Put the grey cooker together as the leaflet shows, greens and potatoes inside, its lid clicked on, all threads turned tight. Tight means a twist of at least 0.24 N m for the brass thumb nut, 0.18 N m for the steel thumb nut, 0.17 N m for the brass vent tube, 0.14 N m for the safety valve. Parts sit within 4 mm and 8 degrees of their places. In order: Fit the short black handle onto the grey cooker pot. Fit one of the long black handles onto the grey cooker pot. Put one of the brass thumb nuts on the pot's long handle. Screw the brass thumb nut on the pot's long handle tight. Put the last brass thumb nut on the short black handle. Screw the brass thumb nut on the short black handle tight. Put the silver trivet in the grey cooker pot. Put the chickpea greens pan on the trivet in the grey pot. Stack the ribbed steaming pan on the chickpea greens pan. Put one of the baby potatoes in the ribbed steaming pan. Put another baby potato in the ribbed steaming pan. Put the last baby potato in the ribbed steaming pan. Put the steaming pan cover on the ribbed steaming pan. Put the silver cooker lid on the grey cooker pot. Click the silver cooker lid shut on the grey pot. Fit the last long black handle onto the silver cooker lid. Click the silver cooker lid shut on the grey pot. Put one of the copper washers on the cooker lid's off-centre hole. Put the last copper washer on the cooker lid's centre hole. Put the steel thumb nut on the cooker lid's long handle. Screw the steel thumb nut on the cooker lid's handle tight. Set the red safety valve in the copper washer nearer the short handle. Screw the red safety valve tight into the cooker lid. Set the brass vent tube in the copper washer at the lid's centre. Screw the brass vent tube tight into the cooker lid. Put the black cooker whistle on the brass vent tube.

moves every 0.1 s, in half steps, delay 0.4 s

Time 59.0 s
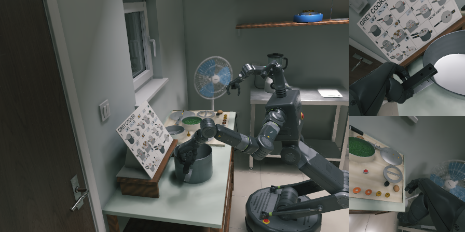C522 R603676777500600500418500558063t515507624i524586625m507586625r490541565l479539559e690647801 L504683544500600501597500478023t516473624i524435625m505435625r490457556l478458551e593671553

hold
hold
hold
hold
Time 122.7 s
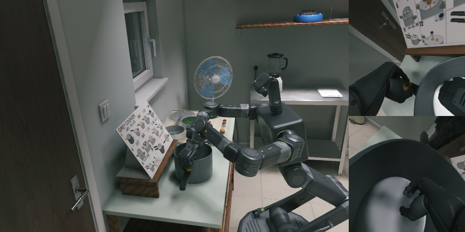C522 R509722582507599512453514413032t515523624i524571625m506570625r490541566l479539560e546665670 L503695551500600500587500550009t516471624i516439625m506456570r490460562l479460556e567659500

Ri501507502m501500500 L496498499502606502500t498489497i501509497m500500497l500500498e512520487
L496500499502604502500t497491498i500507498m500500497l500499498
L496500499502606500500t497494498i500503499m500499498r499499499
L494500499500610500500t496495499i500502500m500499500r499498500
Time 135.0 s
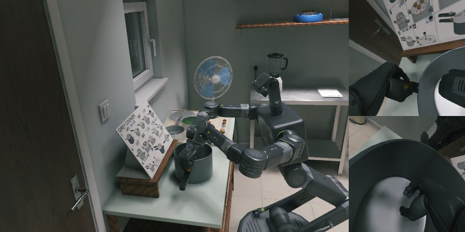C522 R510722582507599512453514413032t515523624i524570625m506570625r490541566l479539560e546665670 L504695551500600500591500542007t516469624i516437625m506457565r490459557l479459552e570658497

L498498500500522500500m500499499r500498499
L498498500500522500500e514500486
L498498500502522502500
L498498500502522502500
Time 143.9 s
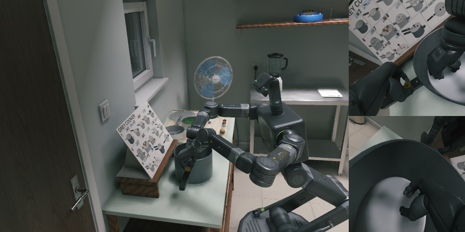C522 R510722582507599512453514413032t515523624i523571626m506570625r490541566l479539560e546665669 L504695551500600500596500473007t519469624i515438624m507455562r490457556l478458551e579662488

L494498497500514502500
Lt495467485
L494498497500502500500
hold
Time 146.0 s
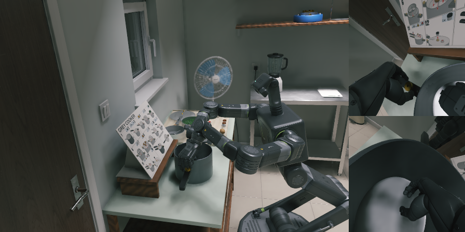C522 R509723582507599512453514413032t515523624i524570625m506570625r490541566l479539560e546666669 L503694551500600501575500566020t514478624i515430625m507456572r490460562l478461557e566656502

Ri501507503 Lr500500502
hold
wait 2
Ri502508501
hold
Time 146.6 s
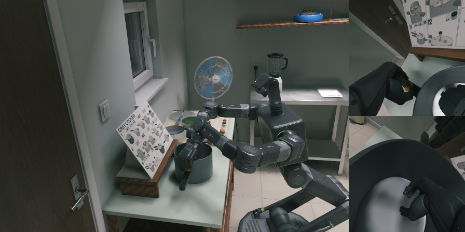C522 R509722582507599512453514413032t515523624i524570625m506570625r490541566l479539560e546665670 L503694550500600500574500567019t514477624i515430625m506456574r490460566l479461559e566656503

hold
L504500503t501496500i500504500
L506502503
Li500505500
Ri501508501 Lt500497500i500505500
Li500505500
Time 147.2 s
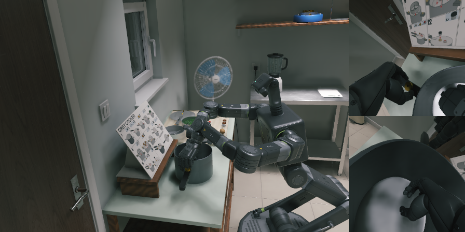C522 R509722582507599512453514413032t515523624i524570626m506570625r490541566l479539560e546665670 L503694550500600500574500567019t514477624i515430625m506456574r490460566l479461559e566656503

Lt500497500i500505500
Lt501495499i501507498
Ri501507502 Lt502482495i503519493m500500497r500500497l500500498
Lt503470488i505530486
Lt503467486i506531484m500500497r500500497l501500497
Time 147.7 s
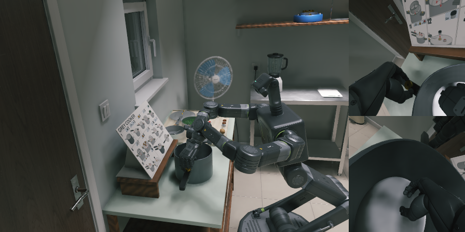C522 R510723582507599512453514413032t515523624i524571625m506570625r490541566l479539560e546666670 L504695550500600500574500567012t515473624i515436626m506456574r490460566l479461559e566656502

L502498502500506500500t503467486i506532484m500500497r500500497
L502498502500512500500m500500497r500500497l501499498
Ri501507503 L502498502500520500500i506532485m500500497r500500497l500500498
L502498502500526500500t502468486m500500497r500500497l500500498
L500498502500530500500e517498480
L500498502500530500500i506533484m500500497r500499497l500499498
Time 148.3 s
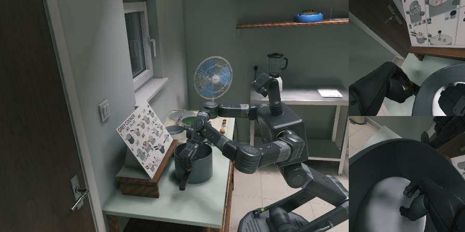C522 R510723582507599512453514413032t515523624i524570625m506570625r490541566l479539560e546666670 L504695551500600500575500566008t516470624i516438625m506456571r490460562l479461556e566656502

L500498500500528500500
L500498502500526500500t498469487m500500497l500499498
Ri502508502 L500498502500524500500
L500498502500522500500m500499498r500499499l500499499
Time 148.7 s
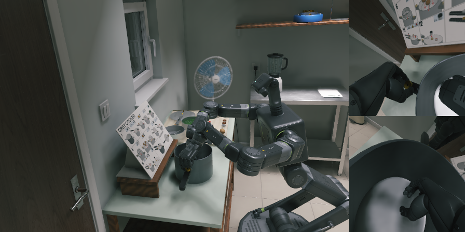C522 R510722582507599512453514413032t515523624i523570626m506570625r490541566l479539560e546665670 L504695551500600500585500553008t519469624i515438625m506456567r490460559l479460554e569657499

Ri502509501 L500498502500522500500
L500498502500522500500t496469486r499498499
L500498502500518500500
Ri501508502 L500498500500512500500
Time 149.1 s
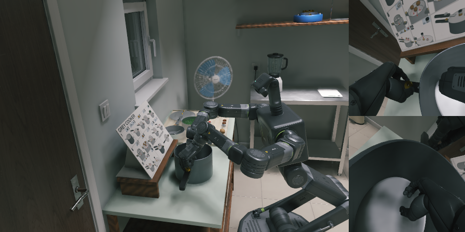C522 R510722582507599512453514413032t515523624i524570626m506570625r490541566l479539560e546665670 L504695551500600500593500536008t520469624i516438625m506456564r490459557l478459552e572657495

L501500496500508500500
L501500492500506500500
L501500492500506498500
L501498492500508498500
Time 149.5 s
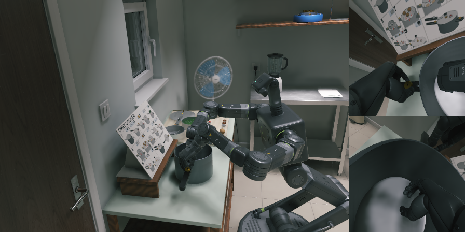C522 R510723582507599512453514413032t515523624i524571625m506570625r490541566l479539560e546665670 L504695551500600500597500523007t519468623i517439625m506455563r490457556l478458551e574659493

Ri501506502 L501498492500512500500t496472487
L500500486498516500500t500478490i504522488
Ri500504502 L500500486498520500500
Ri500503502 L500500486498520500500t495508504i497490503m500501512r500502510l501503509
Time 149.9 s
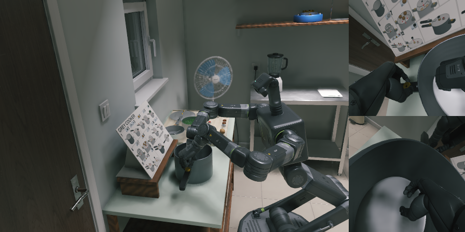C522 R510722582507599512453514413033t515523624i524571625m506570625r490541566l479539560e546665670 L503695552500600500599500517004t519467623i517441625m506455563r490457556l478458551e574659492

L500500486500520500500t495504504i498490503
Ri500502501 L500502486500520498500t495503504e514500488
L499504490500520498500t493501502
Ri500502501 L499504490498520500500t492500501
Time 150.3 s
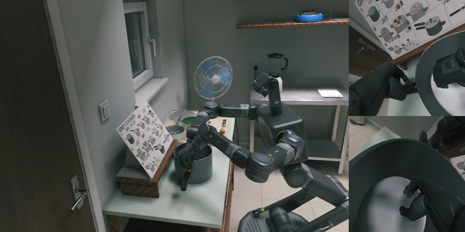C522 R510722582507599511453513413033t515523624i524573626m506570625r490541566l479539560e546665670 L503694553500600500600500504000t520457620i517449622m506455563r490457556l478458551e576660491

Ri500502501 L499506490498520500500t493494498i502511497m500500499r500500499l500500499
Lt494482492i504523491m500500497r500500497l500500497
Ri500501501 Lt496473484i506531483l501500497
Li506529484m500500497r500500497l501499497
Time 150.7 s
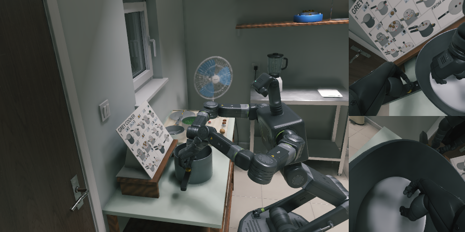C522 R510722582507599511453513413033t515523624i524572626m506570625r490541566l479539560e546666670 L504694552500600501599500489000t524456623i515439625m506456574r490459566l479461560e578660489

L501502494500500498500t496481488m500500497r500500497l501499497
Ri500501501 Lm500500497
Ri500501500 Lt490512506i499494502m500501504r500501504l500500504
L500498500500500500500t491505502i501504499m500501504r500500504l500500504
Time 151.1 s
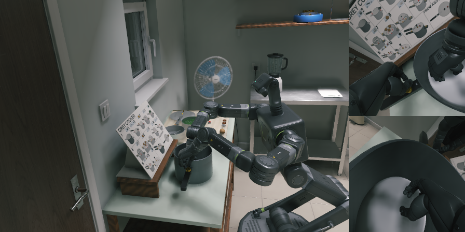C522 R510722581507599511453513413033t515523624i524572626m506570625r490541566l479539560e546666670 L503694552499600500598501480000t524447620i516445624m506456572r490459563l479461558e579661488

Lt493491495i503517492m500500501r500500501l500500501
Lt496480487i506528485m500500497r500500497l500500497
Lt496481487i505526485r500500497
Rm501501501 L502500500t496482488i505525486m500500497r500500497l501499498
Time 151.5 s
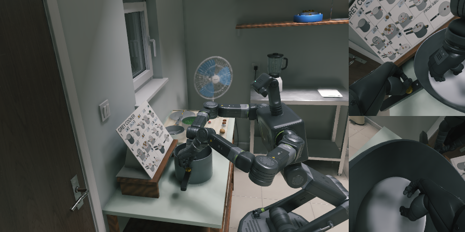C522 R510722581507599511453513413032t515523624i524571625m506570625r490541566l479539560e546666670 L503694551500600501598501479000t525447620i516445624m506456570r490460562l479461556e579662488

Ri500500502 L502494500t497485489i504523487l501499498
L502478500t495500497i501510495m499500500r500500501l501500500
L502466498500490500500t491523503i498489502m500501503l501501503
L504472499500470500500t490536505i496476505m500501504r500500502l500501504
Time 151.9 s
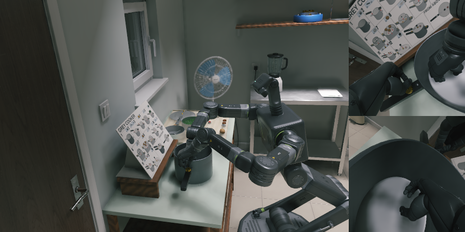C522 R510723581507599512453514413032t515523624i524571624m506570625r490541566l479539560e546666669 L503694552499600501598501479000t525446619i517446623m506457570r490460562l479461556e579662488

L502488502498452500500i496476505r500500502l500500504
Ri500500502 L499498504498440498500m500500502r500500502l500500502
Rm500502501 L500498502500436498500m500499502r500500502e476476529
L502498500500436500500t499501500r500500502
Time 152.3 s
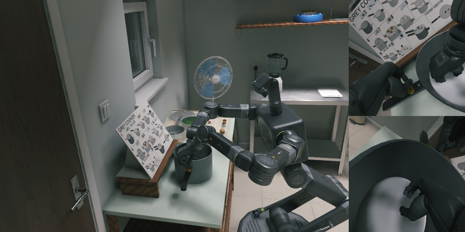C522 R510722581507599512453514413032t515523624i524571625m507570625r490541566l479539560e546665669 L503691551499600501598501481000t525451618i517447623m506457570r490460562l479460556e578660488

Rm499500500 L502498500498438500500t499499501r500500502
L502500500498440500500
L500498500498446500500
L500498502500460498500
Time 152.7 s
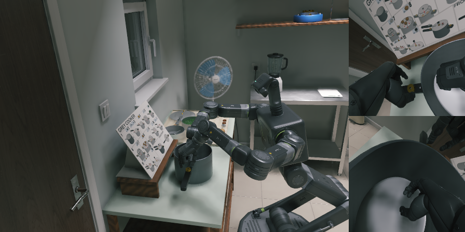C522 R510722581507599512453514413032t515523624i524570626m507571626r490541566l479539560e546666670 L504689551500600501598500520028t517483623i513423628m506457574r490460564l479461559e574656493

Ri500501500 L500500502500476498500
L500500502498488500500
L500500502498496500500
Ri500500501m501500500 Lt499499500
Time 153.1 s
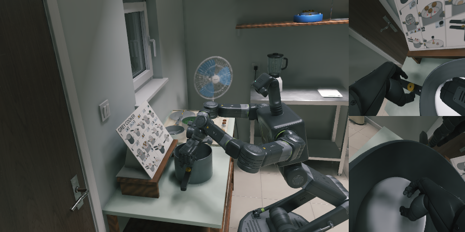C522 R510722581507599512453513413032t515523624i524570626m506571626r490541566l479539560e546665670 L504689551499600500581500558027t516482624i513423628m506456574r490460566l479461559e568653501

Ri500500501 L502498502
hold
hold
hold
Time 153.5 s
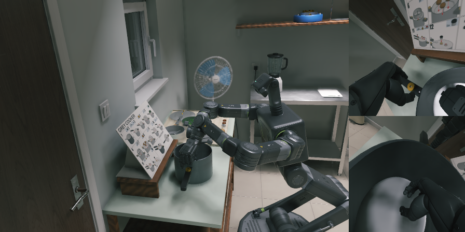C522 R510722581507599512453514413032t515523624i524571625m506570625r490541566l479539560e546666669 L504689551500600500574500568027t516482624i513423628m506456574r490460566l479461559e566653503

hold
hold
hold
hold
Ri500499501
Rm499501500
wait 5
Rm501500500
hold
L500500500t500496500i500504499
L500504500
L502508498
L502510500
L502510500e503500496
L502510502e503500496
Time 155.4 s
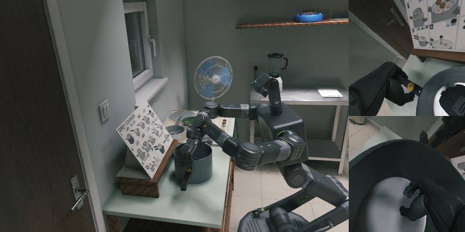C522 R510722581507599512453514413032t515523624i524571625m507571625r490541566l479539560e546666669 L504689551500600500574500567025t515480624i513424627m506456574r490460566l479461559e567653503

L502508502e503500496
L500508502
L500508502
L500508502
